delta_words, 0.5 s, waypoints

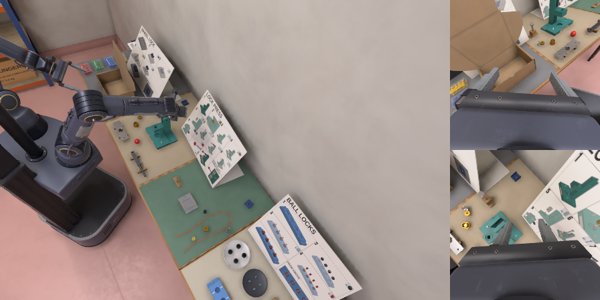R -106 1043 870, 13 83 54, 99 -9 -11, 56. L -646 1066 1069, 85 53 7, -10 28 -95, 110. Base. Camera 1253, 11 84 54, 99 -12 0

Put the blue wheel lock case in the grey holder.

R right 10 down 19 away 195 tipnear 8 ccw 27 tipleft 2 L right 0 B500500500
